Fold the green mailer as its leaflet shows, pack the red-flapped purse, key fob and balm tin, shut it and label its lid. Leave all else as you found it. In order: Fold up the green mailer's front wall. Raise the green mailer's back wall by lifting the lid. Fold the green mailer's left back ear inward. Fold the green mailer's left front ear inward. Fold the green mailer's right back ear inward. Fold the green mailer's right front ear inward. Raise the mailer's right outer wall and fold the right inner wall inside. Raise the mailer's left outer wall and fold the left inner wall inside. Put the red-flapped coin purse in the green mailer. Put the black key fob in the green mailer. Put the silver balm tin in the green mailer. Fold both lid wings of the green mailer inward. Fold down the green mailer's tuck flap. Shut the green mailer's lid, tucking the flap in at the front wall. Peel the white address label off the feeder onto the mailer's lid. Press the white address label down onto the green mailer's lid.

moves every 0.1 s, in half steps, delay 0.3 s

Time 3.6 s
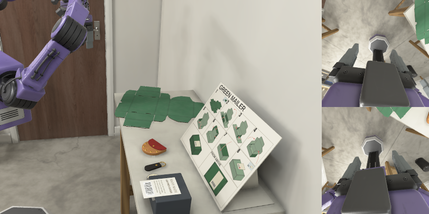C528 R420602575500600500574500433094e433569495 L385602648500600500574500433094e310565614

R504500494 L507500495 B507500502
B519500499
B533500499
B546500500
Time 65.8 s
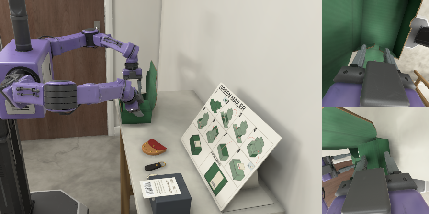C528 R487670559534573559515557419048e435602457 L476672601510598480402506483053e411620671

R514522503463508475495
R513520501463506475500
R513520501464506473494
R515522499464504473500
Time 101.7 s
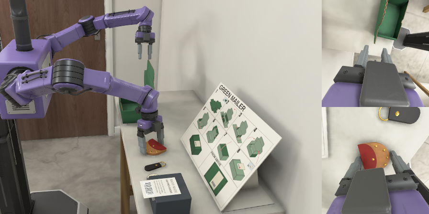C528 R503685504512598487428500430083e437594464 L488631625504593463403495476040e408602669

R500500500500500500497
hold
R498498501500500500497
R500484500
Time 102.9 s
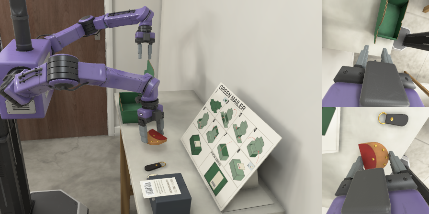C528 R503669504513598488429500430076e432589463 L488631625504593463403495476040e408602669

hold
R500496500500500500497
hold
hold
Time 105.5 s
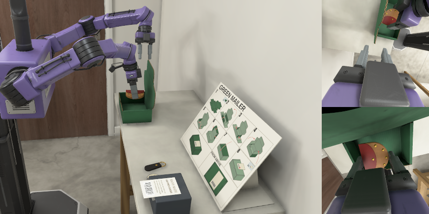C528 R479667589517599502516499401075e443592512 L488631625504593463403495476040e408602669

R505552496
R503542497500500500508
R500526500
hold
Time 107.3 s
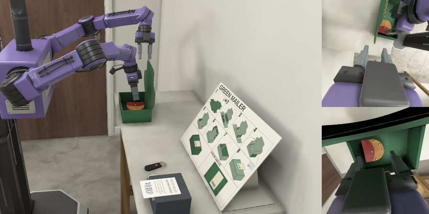C528 R479664587517599503520500402080e443590506 L488631625504593462403495476040e408602669

R527494374498490507500
R527498374498490507497e487514398
R527506374498490505500e484522401
R529512372496492506497e482526406
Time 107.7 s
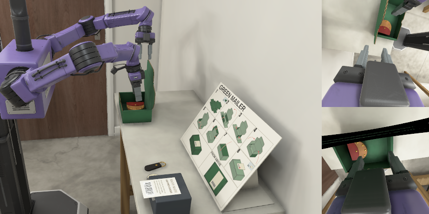C528 R484660567514599504525500403074e442589487 L488631625504593463403495476040e408603669

R527518372496492506500e478528414
R527520374496492506497e476532419
R528520376498492505500
R528520376498490505497
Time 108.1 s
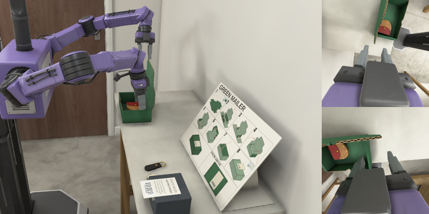C528 R489661545510599504530500405068e439593470 L488631625504593463403495476040e408602669

R526518377498490505500
R526516377498492505497e470532443
R526512381498492505500e473532450
R525510384496492506497e476530458
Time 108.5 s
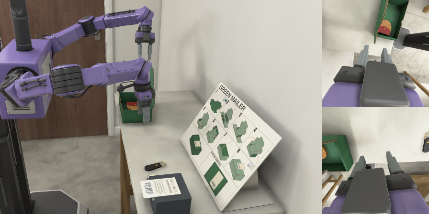C528 R494664523507600503536500407062e434599458 L488631625504593463403495476040e408602669

R525508386495492504500e476524464
R525508386497492503497e477522468
R524506388497492503500e482520475
R524504393497492503497e486518480
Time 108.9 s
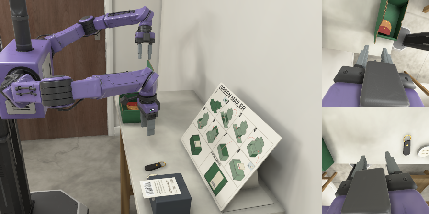C528 R498666502504600502541500409056e430604449 L488631625504593463403495476040e408602669

R518504412497494503500
R515502437499496503497
R507502463
R504500483498498501497
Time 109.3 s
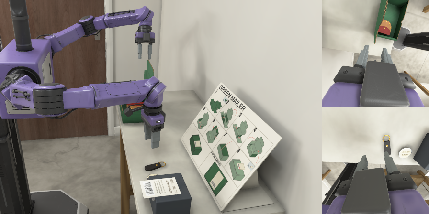C528 R503668482501600501545500411050e427607445 L488631625504593463403495476040e408602669

hold
R500498500498500501497
hold
hold
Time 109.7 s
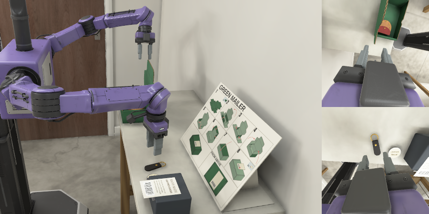C528 R504668476500600500547500412044e426608445 L488631625504593463403495476040e408602669

hold
R500516500
R502534499
R501556497500498500500
R501566497
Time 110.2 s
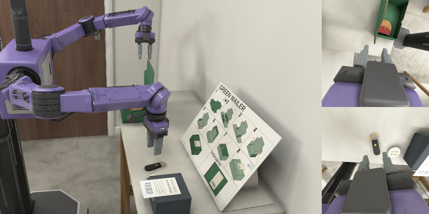C528 R504668476500600500546500411041e426608445 L488631625504593463403495476040e408602669

R501566497
R499558498
R500548500
R500540500e501522497
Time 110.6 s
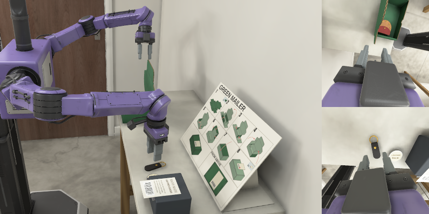C528 R505677476500600500547500412041e428611445 L488631625504593463403495476040e408602669

R500524500e501518497
Re499508498
R500502500
R501500502500500500497
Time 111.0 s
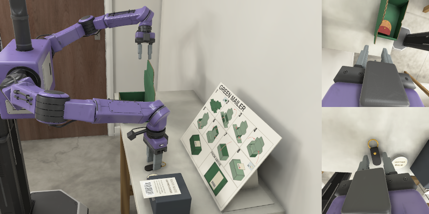C528 R505686476500600500547500412041e428614445 L488631625504593463403495476040e408603669

hold
R500500500500500500497
hold
R499500498500500500497
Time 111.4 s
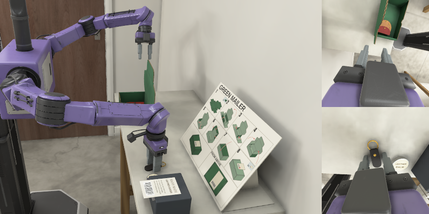C528 R505686476500600500547500412038e429614446 L488631625504593463403495476040e408602669

hold
R498500501500500500497
hold
R500500500500500500497
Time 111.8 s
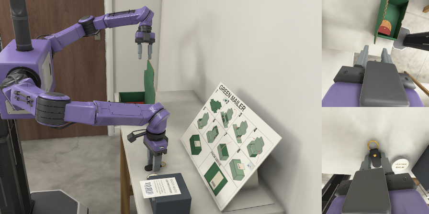C528 R505687475500600500547500412032e429614445 L488631625504593463403495476040e408602669

hold
R500498500500500500497
hold
R500496500500500500497
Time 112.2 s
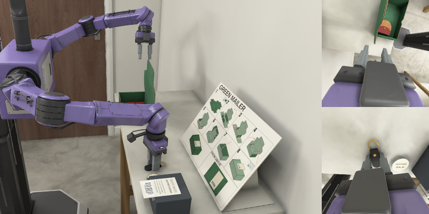C528 R505687475500600500547500412027e429614445 L488631625504593463403495476040e408602669

R500486500
R500468500
R500444500
R500426500
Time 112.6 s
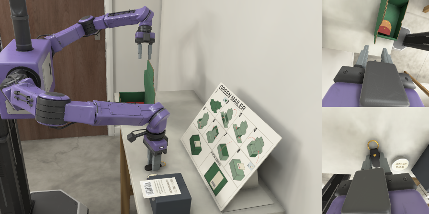C528 R505686475500600500547500412026e428613445 L488631625504593463403495476040e408602669

R498416501
R498416501
R500430500
R500448500e496488501
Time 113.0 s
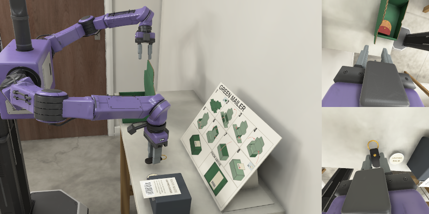C528 R505675475500600500547500412026e427610445 L488631625504593463403495476040e408602669

R500470500500500500500
hold
hold
hold
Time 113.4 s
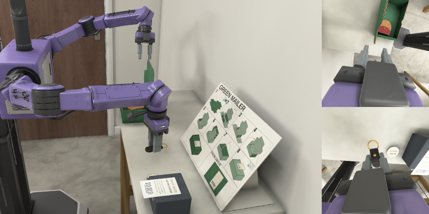C528 R505664476500600500547500412026e426607445 L488631625504593463403495476040e408603669

R494500517500492500500
R489502538500484500500
R480500567500474500500
R472500590500466500500
R467500606500460500500e515494516
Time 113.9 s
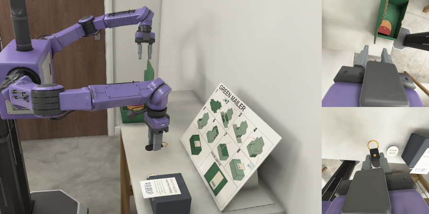C528 R504664477500600500549500413026e426607446 L488631625504593463403495476040e408602669

R464500614500456500500
R465498616500454500500
R465494616500454500500
R465490616501454502500e530486540
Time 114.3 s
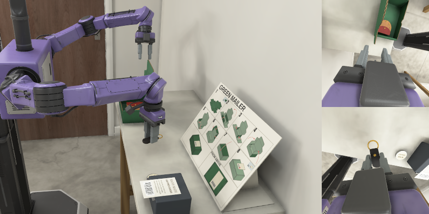C528 R500664492500600500566499425026e429605448 L488631625504593463403495476040e408602669

R465488616501456502500e532488546
R465486616501456502500
R465486616502456499500
R465486616502454499500
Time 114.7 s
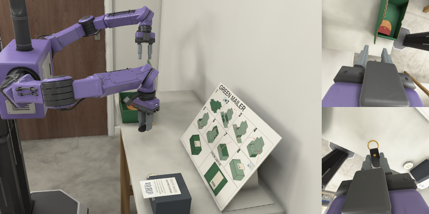C528 R493663513500600499584500446026e434602456 L488631625504593463403495476040e408602669

R464492614502454499500e535494564
R465500616500454500500
R465508616500456500500
R465516616500456500500
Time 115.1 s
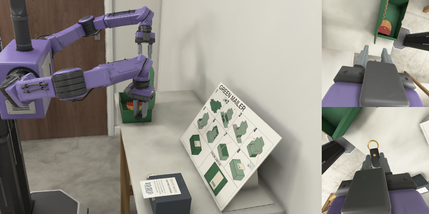C528 R487661533500600500596500471026e440599466 L488631625504593463403495476040e408603669

R466522613502456499500e530512580
R467534606502458499500e529524577
R471548594502462499500e527534571
R481570563503476501500e522538552
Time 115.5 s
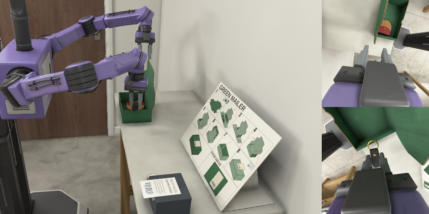C528 R481662553500600499600500498026e445599480 L488631625504593463403495476040e408602669

R490584531502488499500e518544530
R498582507e514546508
R500568500
R501552497
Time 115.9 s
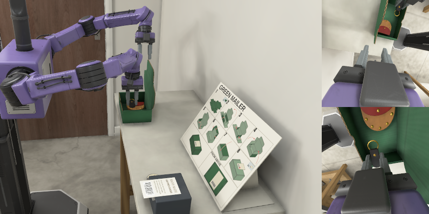C528 R476672569500600500598500519026e450605490 L488631625504593463403495476040e408602669

R499542498500500500508
R500526500
hold
hold
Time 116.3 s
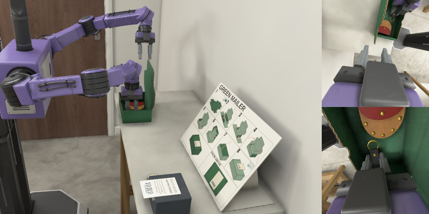C528 R476683569500600500598500519029e451611491 L488631625504593463403495476040e408602669

hold
R499478498
R500454500
R500422500e491464493
